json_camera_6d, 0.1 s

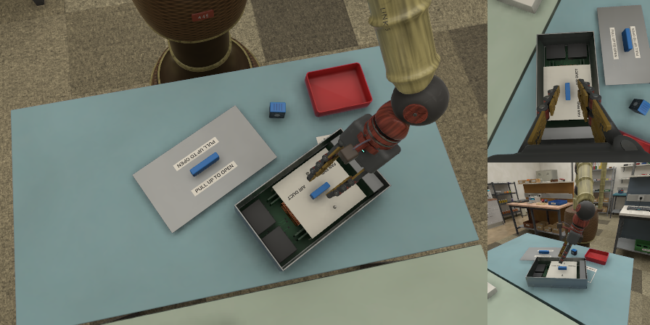R 178 40 804, -35 50 79, -59 -77 23, 41. Camera 914, 1 -28 -96
{"arm": {"position": [0.178, 0.040, 0.804], "rotation": [-0.729, 0.389, -0.564, -0.590, -0.774, 0.229], "gripper": 0.041}}

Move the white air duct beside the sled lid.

{"arm": {"position": [0.183, 0.044, 0.812], "rotation": [-0.730, 0.390, -0.562, -0.593, -0.770, 0.236], "gripper": 0.041}}
